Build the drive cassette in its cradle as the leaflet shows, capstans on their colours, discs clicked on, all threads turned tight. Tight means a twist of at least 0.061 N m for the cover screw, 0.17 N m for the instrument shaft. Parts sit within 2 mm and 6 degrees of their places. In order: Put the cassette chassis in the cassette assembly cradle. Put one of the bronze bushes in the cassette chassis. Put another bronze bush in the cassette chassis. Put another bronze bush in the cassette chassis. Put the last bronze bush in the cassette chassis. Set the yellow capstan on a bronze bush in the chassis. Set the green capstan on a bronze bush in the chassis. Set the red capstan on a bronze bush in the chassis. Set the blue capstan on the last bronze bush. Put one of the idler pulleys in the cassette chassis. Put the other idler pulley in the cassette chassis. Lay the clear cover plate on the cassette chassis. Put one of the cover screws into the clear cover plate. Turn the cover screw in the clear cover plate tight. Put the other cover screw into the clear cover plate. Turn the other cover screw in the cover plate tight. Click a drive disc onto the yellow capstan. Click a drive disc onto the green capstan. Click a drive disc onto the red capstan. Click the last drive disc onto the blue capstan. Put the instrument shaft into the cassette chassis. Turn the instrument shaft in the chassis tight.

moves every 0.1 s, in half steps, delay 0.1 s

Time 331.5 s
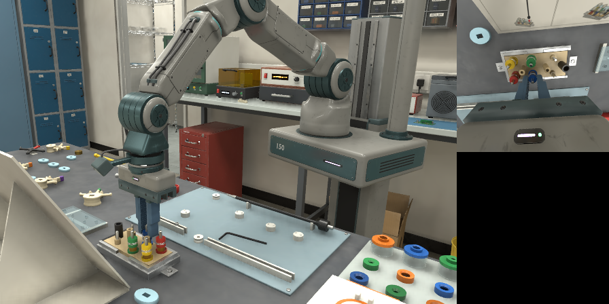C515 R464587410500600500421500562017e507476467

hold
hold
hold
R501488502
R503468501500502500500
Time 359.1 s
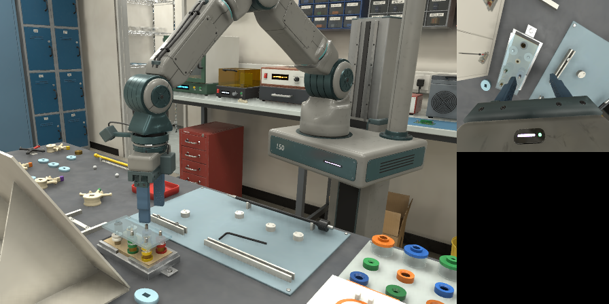C515 R466579418500600500511500599070e514466468

R514500524500464500500
R516500523502466499500
R516500523502466499500
R516500523500464500500
R516500523500464500500
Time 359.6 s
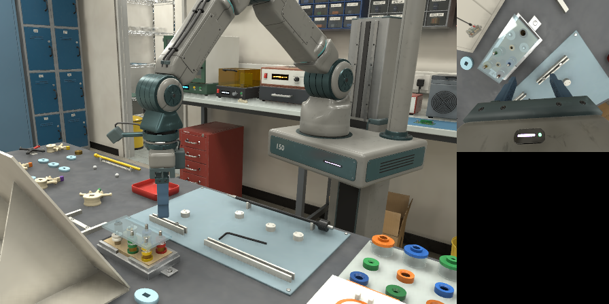C515 R470579424500600500478500597070e514462473

R513500523500464500500
R515500522500464500500
R514502524500466500500
R513506518502466499500
R508512514502464499500
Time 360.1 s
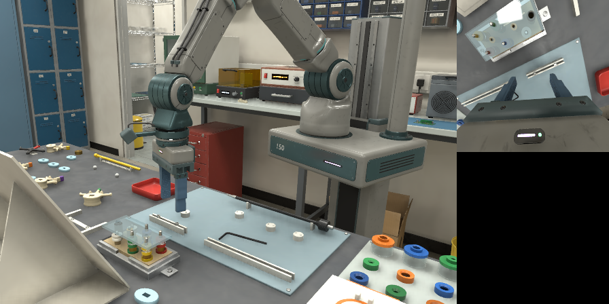C515 R474580430500600500446500584070e513458479

R506520506500466500500
R501524502500470500500
R501520502500476500500
R500514500500484500500
R500506500500492500500
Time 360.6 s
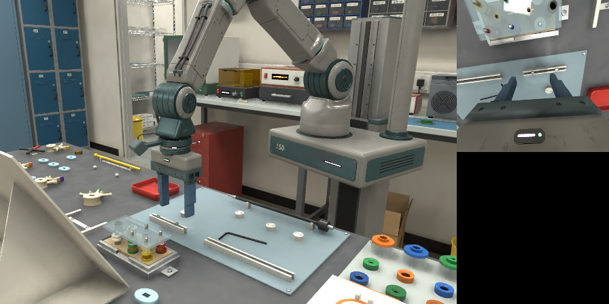C515 R475585432500600500424500565070e510460480

hold
hold
hold
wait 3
R500506500500500500460
R500514500500500500460
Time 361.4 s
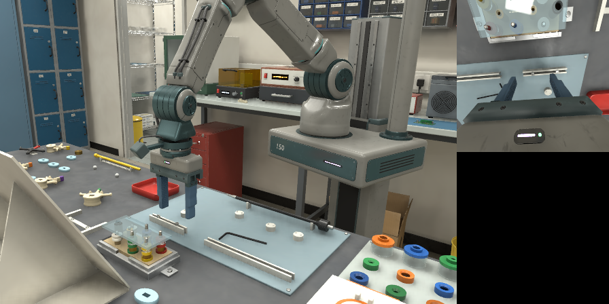C515 R475585432500600500421500562068e509461480

R500518500500500500467
R500516500
R500514500
R500516500
R500516500
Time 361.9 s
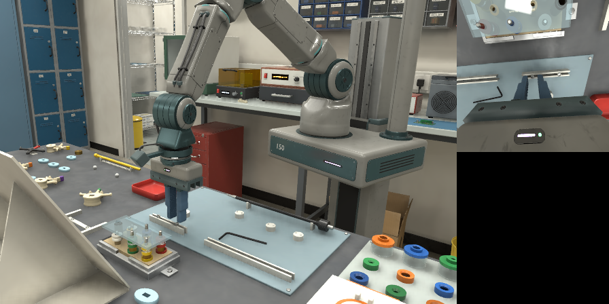C515 R475590432500600500421500562020e508464479

R500516500
hold
hold
hold
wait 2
R500500500500500500480
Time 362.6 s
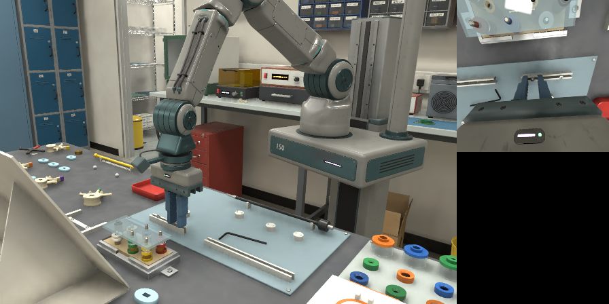C515 R475592432500600500421500562020e507465478

hold
hold
hold
R500490500
R500472500
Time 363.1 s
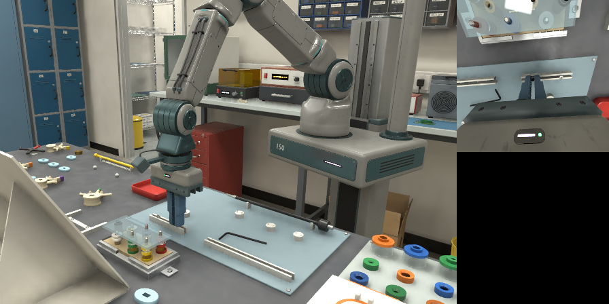C515 R475592432500600500421500562007e507465478

R497456495500494500500
R495452482500482500500
R491462473500472500500e495496512
R489478469500468500500
R487488468500466500500
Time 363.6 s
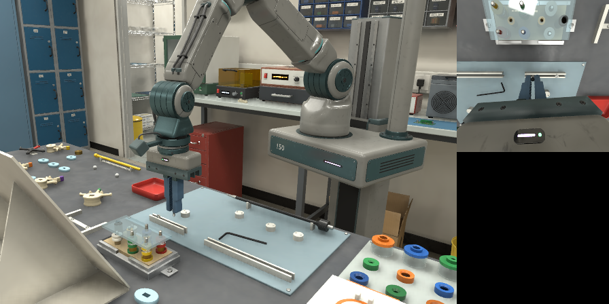C515 R474582428500600500414500552007e508461481

R488490466500464500500
R488490466500466500500
R489490467500466500500
R489490467500466500500
R489490467500466500500
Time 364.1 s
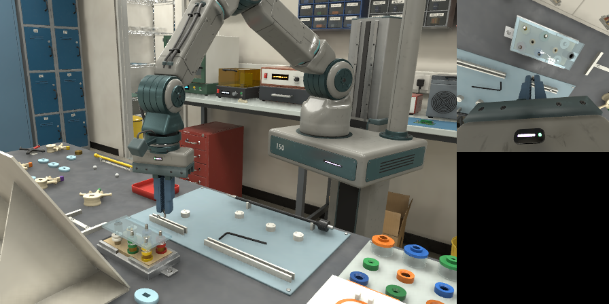C515 R470579419500600500402500521007e505466479

R488490466500464500500
R489490465500464500500
R489490467500466500500
R489490467498466501500
R489492467499466503500
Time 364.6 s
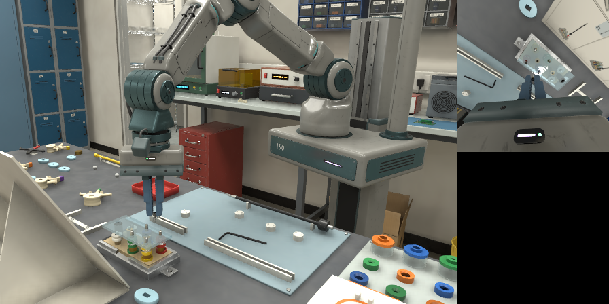C515 R467577410500600500401500488007e503472476

R490494471500466500500
R493502479500466500500
R496514489500468500500
R499518494500472500500
R499516498500480500500
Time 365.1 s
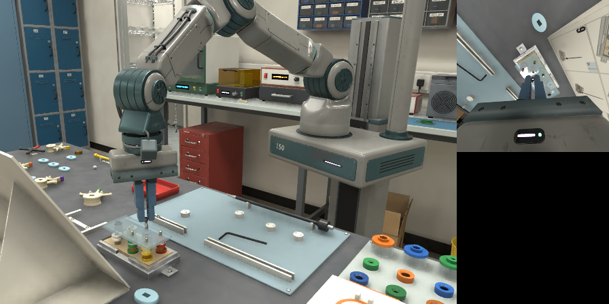C515 R465577403500600500410500457007e501478473

R500510500500488500500
hold
hold
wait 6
R500502500
R500506500
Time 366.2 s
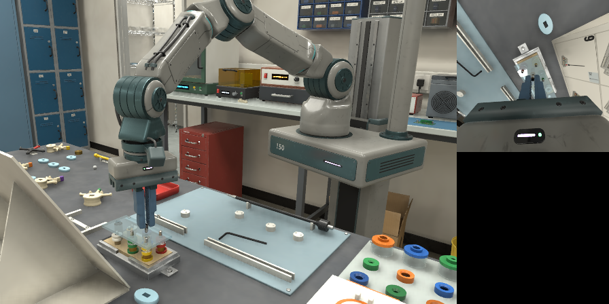C515 R465579403500600500415500447006e500480473

R500508500
R500510500
R500510500
R500510500
R500510500
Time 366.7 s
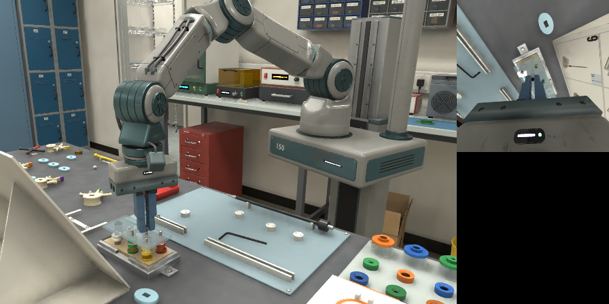C515 R465581403500600500415500447006e500481473

hold
R498502501
hold
hold
R500502500500544500500
R500502500500590500500
